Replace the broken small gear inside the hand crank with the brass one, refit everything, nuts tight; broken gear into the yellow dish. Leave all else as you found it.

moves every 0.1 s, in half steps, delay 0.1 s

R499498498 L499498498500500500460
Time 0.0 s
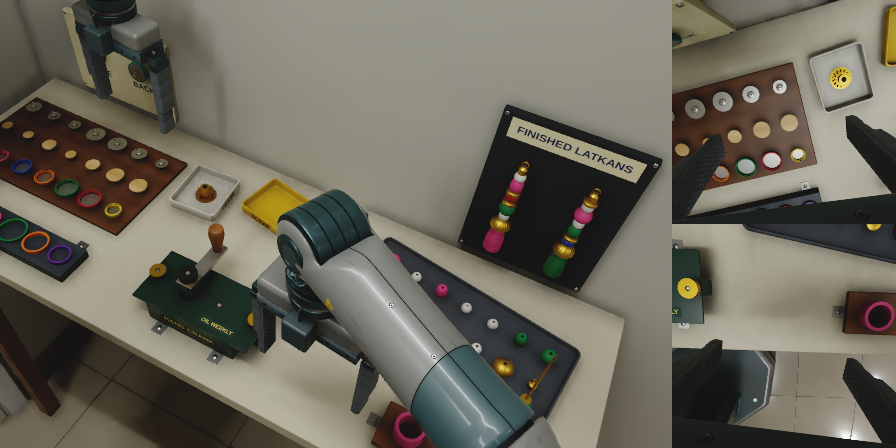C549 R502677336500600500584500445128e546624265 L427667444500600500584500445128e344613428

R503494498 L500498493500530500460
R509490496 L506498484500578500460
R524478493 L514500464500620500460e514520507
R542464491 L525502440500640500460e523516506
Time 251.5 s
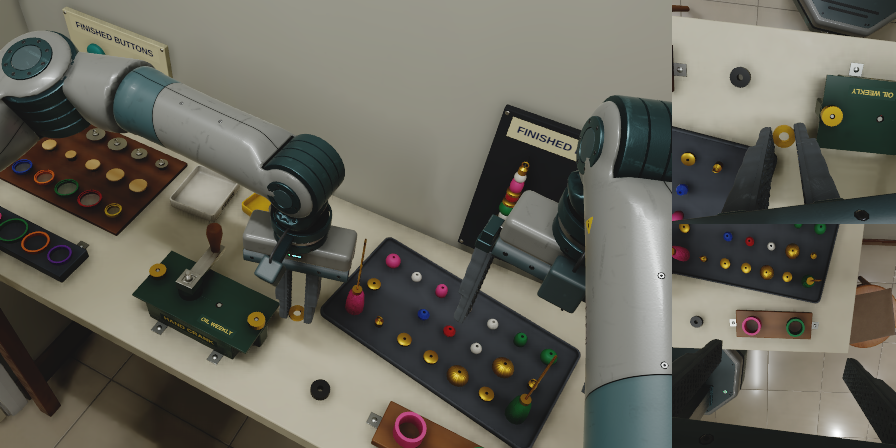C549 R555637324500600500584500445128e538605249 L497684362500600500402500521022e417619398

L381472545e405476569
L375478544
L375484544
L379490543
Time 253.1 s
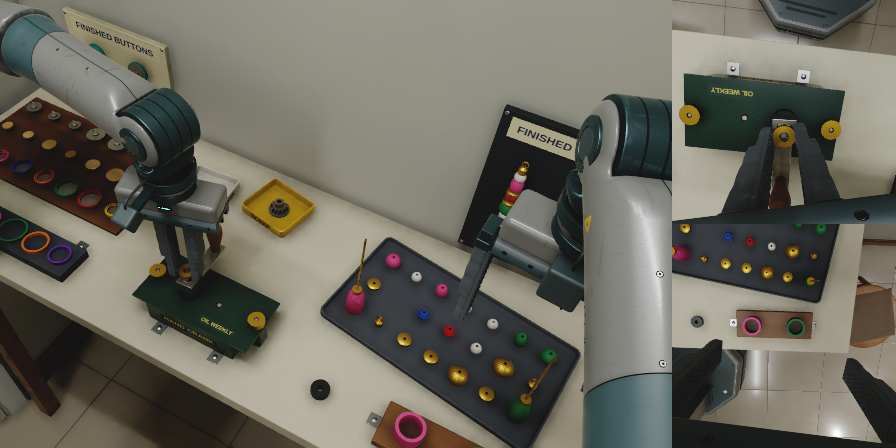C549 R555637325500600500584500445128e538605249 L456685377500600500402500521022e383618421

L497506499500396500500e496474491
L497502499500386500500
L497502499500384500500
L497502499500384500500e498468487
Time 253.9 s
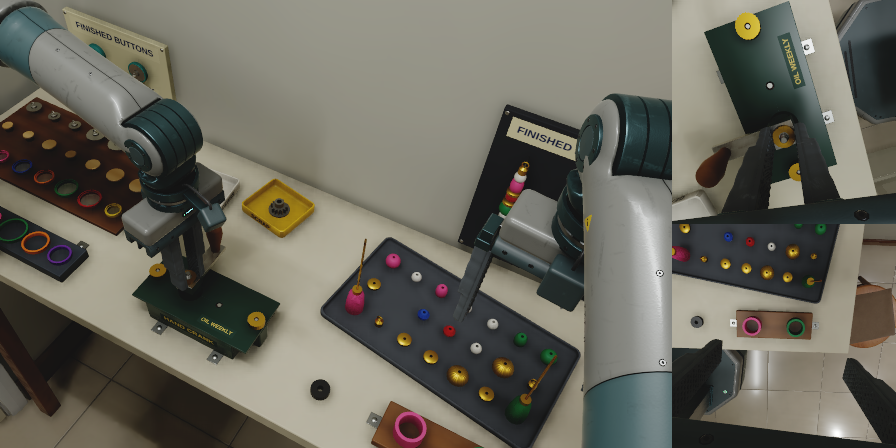C549 R555637325500600500584500445128e538605249 L456688377500600500447500415022e382609418

hold
hold
hold
L497498499500500500518
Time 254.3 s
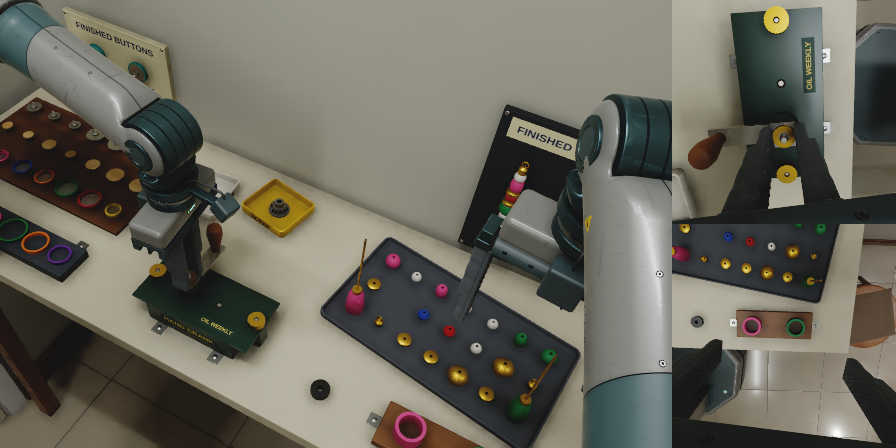C549 R555637325500600500584500445128e538605249 L456688378500600500462500407022e382607417

hold
hold
hold
L497492499
L497482499
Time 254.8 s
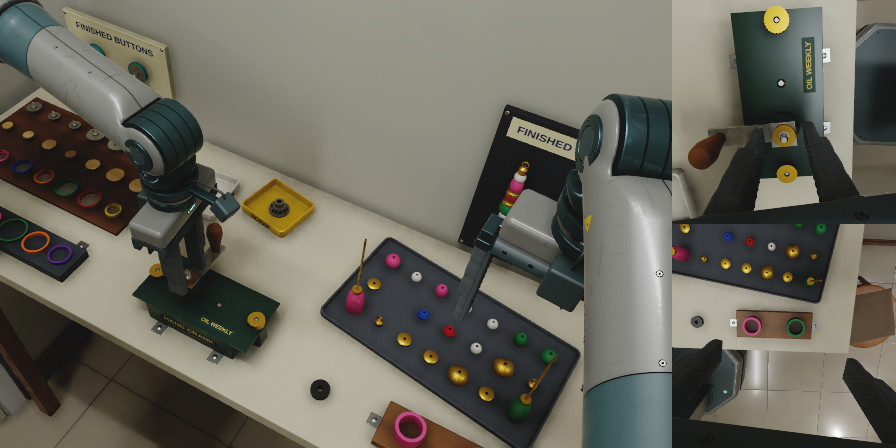C549 R555637325500600500584500445128e538605249 L456688378500600500462500407040e382607417

L497468499
L497458499
L512460489502496499500
L537472473500492500500
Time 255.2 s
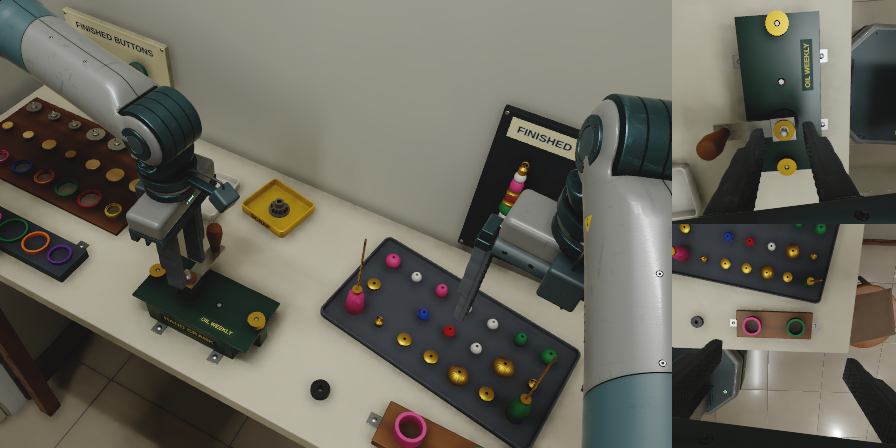C549 R555637325500600500584500445128e538605249 L456683378500600500462500407040e381605416

L570490450500486500506e576490456
L596508435500482500500e603498442
L611524425500478500500e617508430
L613532421502476499500e621520425
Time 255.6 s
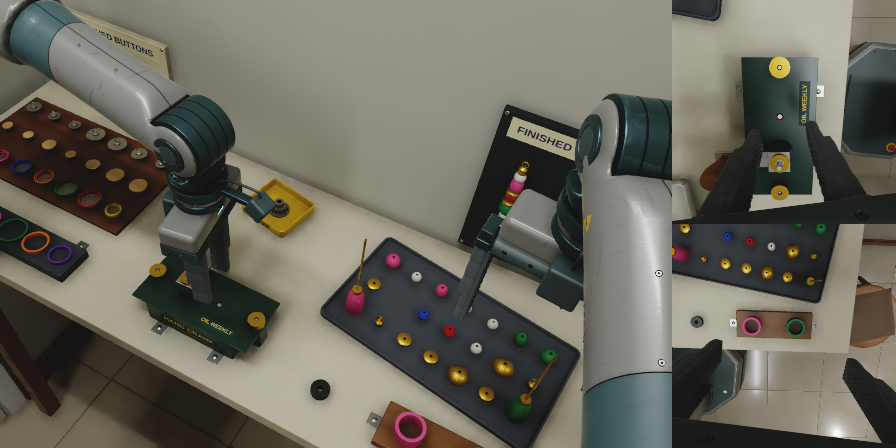C549 R555637325500600500584500445128e538605249 L469682369499600500470500405046e392603410

L613538421501476497500e618528420
L613538424501476497500e613534417
L613544424501478497500e609542412
L613548424501478497500e606548407
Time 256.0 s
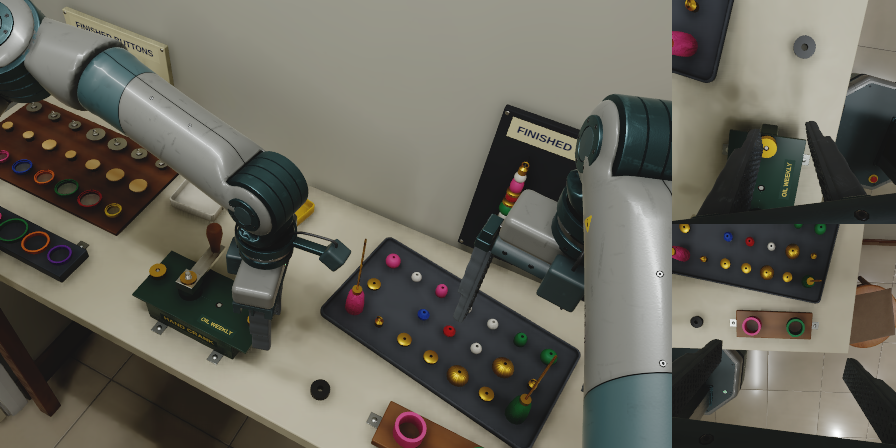C549 R555637325500600500584500445128e538605249 L489688356499600500484500401046e412607396

L597548432501480497500
L570542453501484497500
L540530473501490497500
hold
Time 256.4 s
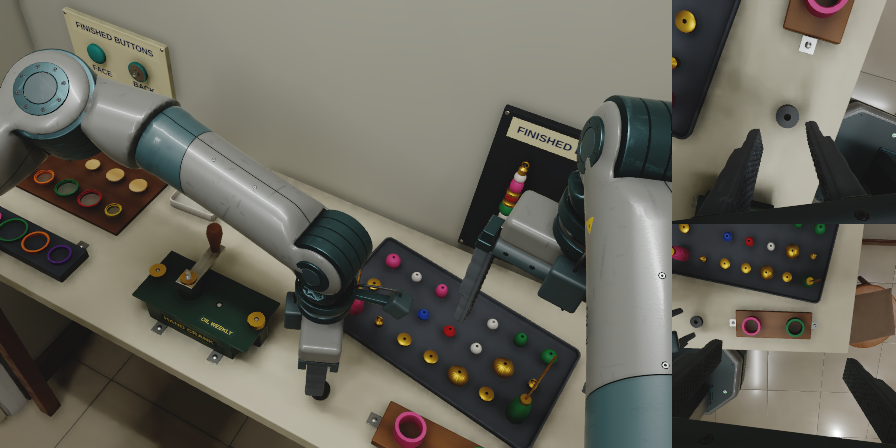C549 R555637324500600500584500445128e538605249 L505696345499600500495500400046e428614381

hold
hold
hold
hold
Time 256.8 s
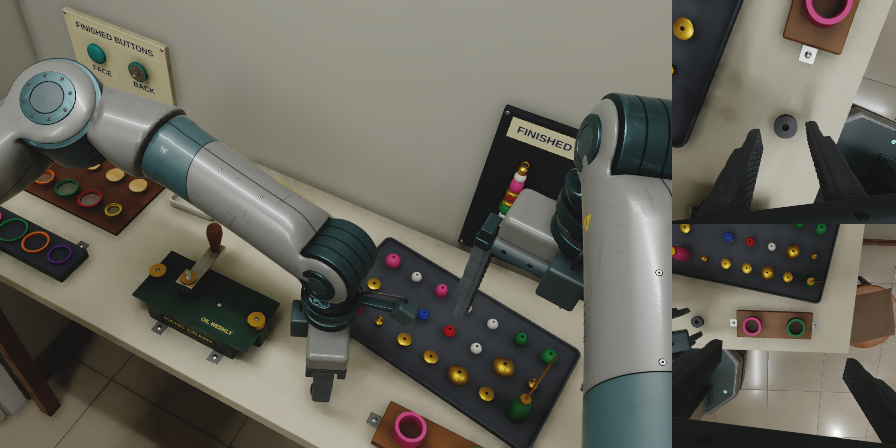C549 R554637325500600500584500445128e538605249 L506698344500600500496500400046e430616380

L496514498
L495530496
L495544496
L496546498
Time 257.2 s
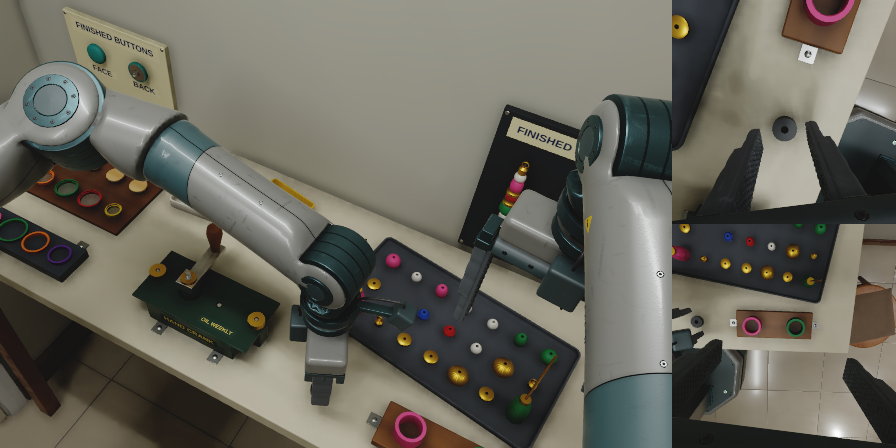C549 R555637325500600500584500445128e538605249 L506701344500600500496500400046e430617380

L497532499e507520500
L497518499e506512498
Le504504495
hold
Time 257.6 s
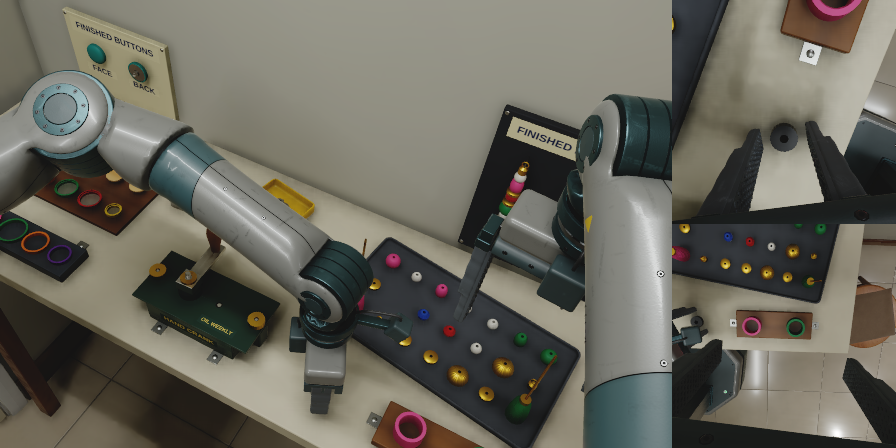C549 R555637325500600500584500445128e538605249 L506707344500600500496500400046e431620380

hold
L497498499500500500460
L497498499500500500460
L497498499500500500460
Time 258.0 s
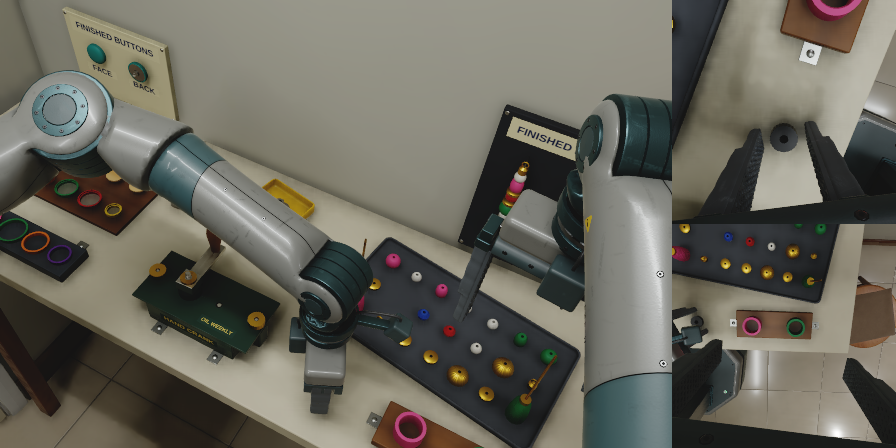C549 R555637325500600500584500445128e538605249 L506707344500600500496500400029e431620380

L497498499500500500490
L497498499500500500490
L497498499500500500490
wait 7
L497488499
L494476502499494498500
L477456513499466498500
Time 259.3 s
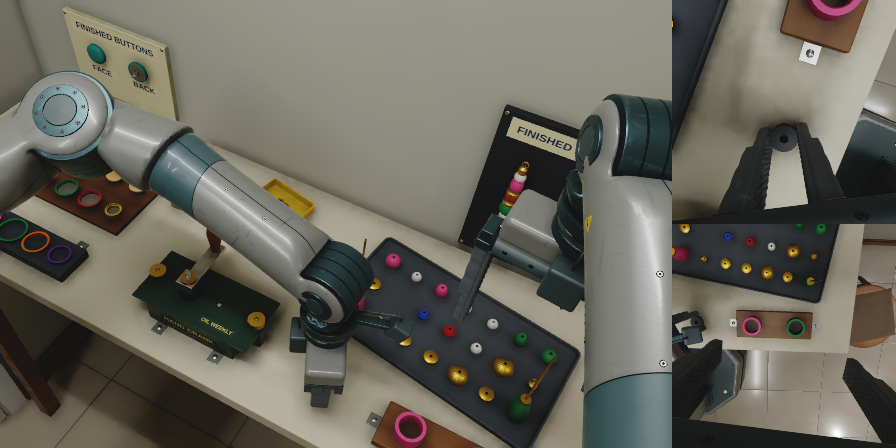C549 R555637325500600500584500445128e538605249 L506706344500600500496500400026e431620380

L454440529500430500500e460440522
L426430548500394500500e436414534
L404426562498372501500e415398538
L390428570498360501500e399396540
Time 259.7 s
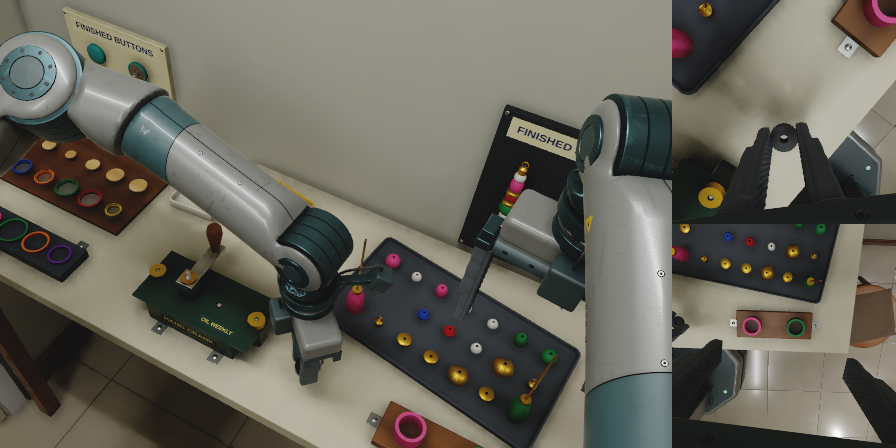C549 R555637325500600500584500445128e538605249 L498696349501600500539500408026e424611384

L385432573498354501500e392396532
L382436575498352501500e388398520
L382440575498352501500e386400510
L380446576499354503500e384406499
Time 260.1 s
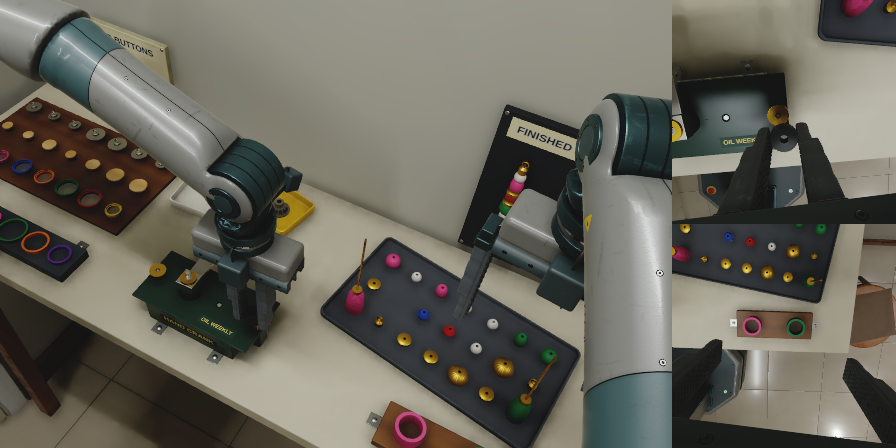C549 R555637325500600500584500445128e538605249 L479685362501600500595499470026e405591390

L383452577499358503500
L398468567499378503500e406448508
L421486551498404501500e429472512
L453508530500442500500e467492512
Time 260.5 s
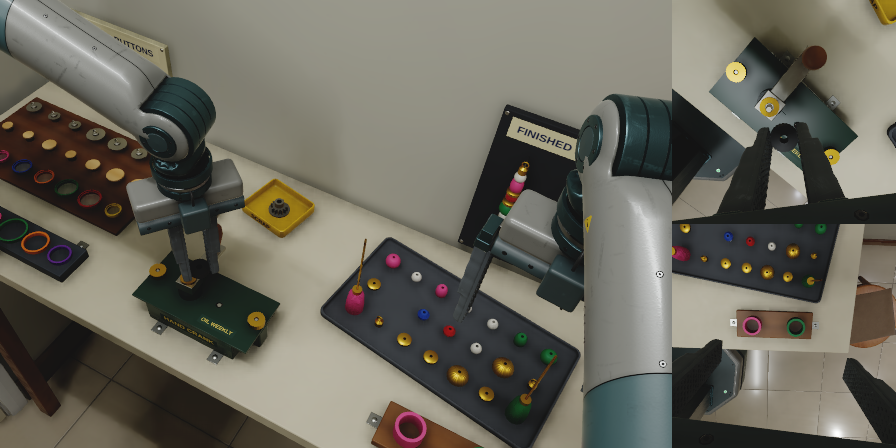C549 R554637325500600500584500445128e538605249 L460678375500600500588500548026e385576390

L477522513500472500500
L492528503501492502500
L497524499
L497516499
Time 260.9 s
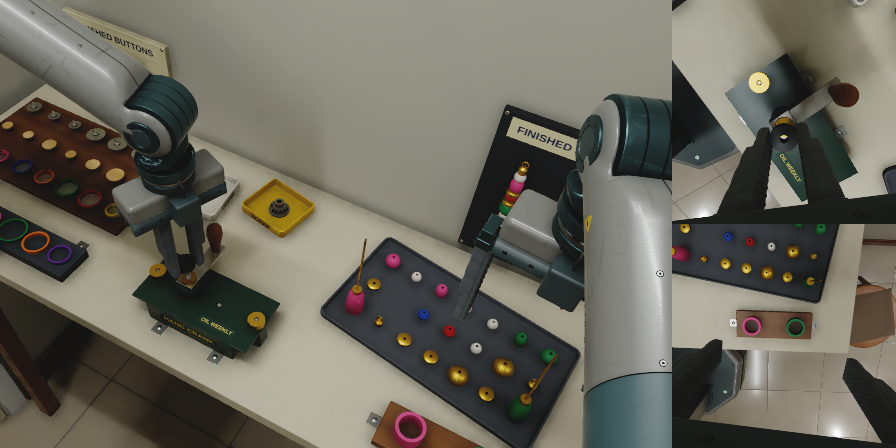C549 R555637325500600500584500445128e538605249 L456681378500600500577500564026e381575392

hold
hold
hold
hold
L499502498500468500500
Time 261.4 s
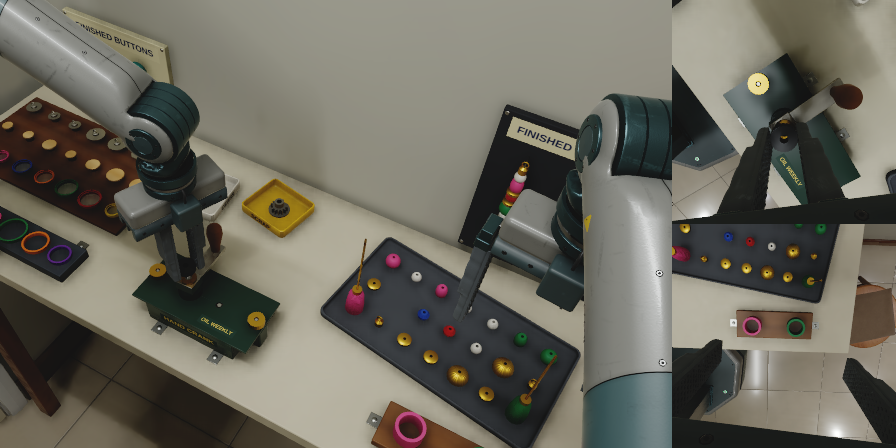C549 R554637325500600500584500445128e538605249 L456683378500600500577500563026e382576392

L501508497502442499500
L499512498502444499500
L499512498502468499500
hold
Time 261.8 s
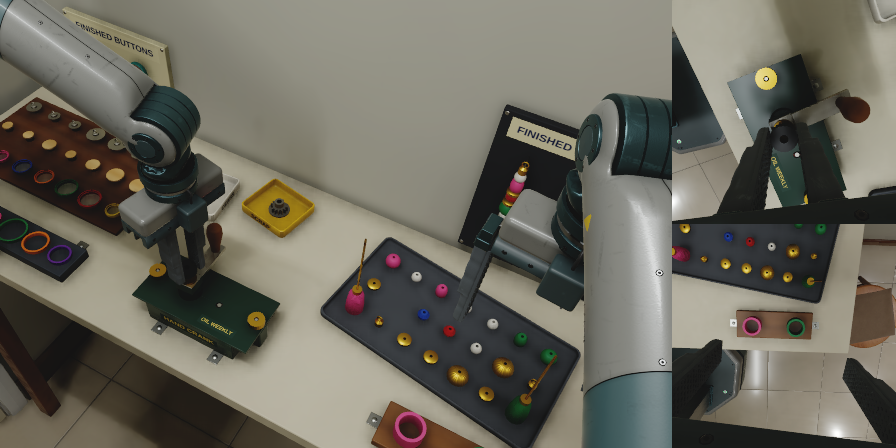C549 R555637325500600500584500445128e538605249 L456684377500600500563500578026e383574389

hold
hold
hold
L497502499
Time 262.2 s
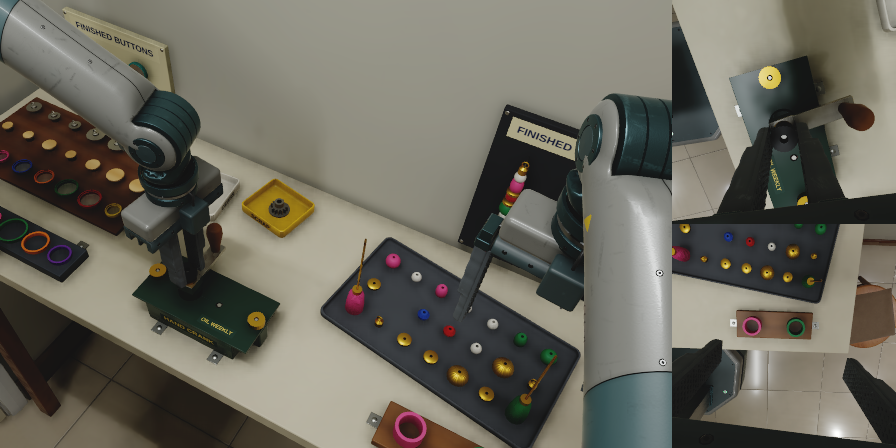C549 R555637325500600500584500445128e538605249 L456685377500600500556500583026e384574388

L497506499500508500500
L497508499500548500500e501522526
L497504499499596498500e493540551
L497502499499632498500
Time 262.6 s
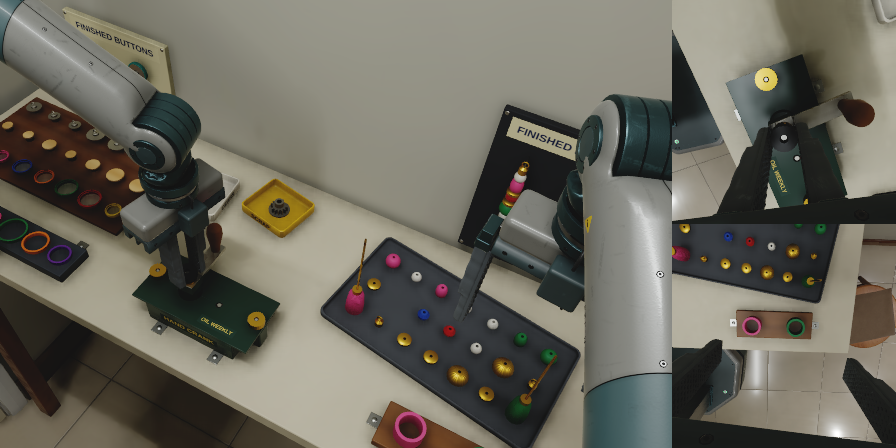C549 R555637325500600500584500445128e538605249 L456686377500600500567500574026e384575389

L497502499500646500500e491562572
L497502499500648500500
L499502498500648500500e497566563
L499502498499648498500
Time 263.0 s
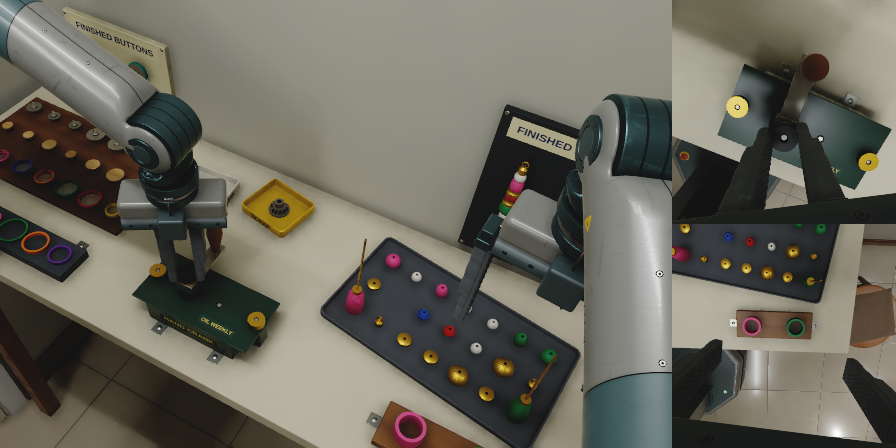C549 R555637325500600500584500445128e538605249 L456686377500600500600500498026e382584400

L499502498499648498500e500564553
L497502499499648498500
L497502499500648500500e504560541
L497502499500650500500
